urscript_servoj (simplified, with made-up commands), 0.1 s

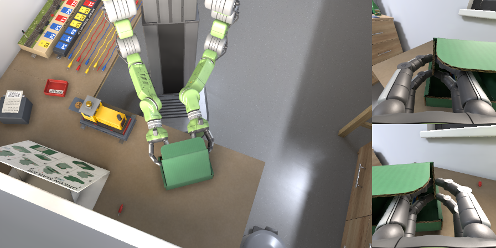R joints -16 -37 59 70 -23 -20 125, 608 -81 934, 96 14 -25, 13 -99 -3, 2, tips 18 -8 146, 18 10 146, -18 10 147, -18 -8 146. L joints -29 -29 40 85 -50 -52 173, 576 105 934, 95 20 -24, 21 -98 3, 0, tips 18 5 146, 18 -8 146, -18 -8 146, -18 5 145. Torso joints 719. Base. Camera 991 -36 2281, -38 5 -92, 8 100 2
right: servoj([-0.2802, -0.6521, 1.0235, 1.2134, -0.3944, -0.3434, 2.1876])
right: rq_move(251)
right: set_thumb([0.018, -0.008, 0.146])
right: set_index([0.018, 0.010, 0.146])
right: set_middle([-0.018, 0.010, 0.147])
right: set_ring([-0.018, -0.008, 0.146])
left: servoj([-0.5060, -0.5036, 0.6952, 1.4800, -0.8705, -0.9147, 3.0112])
left: rq_move(255)
left: set_thumb([0.018, 0.005, 0.146])
left: set_index([0.018, -0.008, 0.146])
left: set_middle([-0.018, -0.008, 0.146])
left: set_ring([-0.018, 0.005, 0.145])
set_torso([0.719])
set_base([0.000, 0.000, 0.0000])

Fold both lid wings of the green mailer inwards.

right: servoj([-0.2793, -0.6509, 1.0240, 1.2107, -0.3923, -0.3431, 2.1858])
right: rq_move(231)
right: set_thumb([0.018, -0.015, 0.146])
right: set_index([0.018, 0.016, 0.146])
right: set_middle([-0.018, 0.016, 0.146])
right: set_ring([-0.018, -0.015, 0.146])
left: servoj([-0.5048, -0.5030, 0.6964, 1.4783, -0.8647, -0.9142, 3.0085])
left: set_thumb([0.018, -0.013, 0.137])
left: set_index([0.018, 0.017, 0.132])
left: set_middle([-0.018, 0.016, 0.132])
left: set_ring([-0.018, -0.016, 0.133])
set_base([0.000, 0.000, -0.0001])
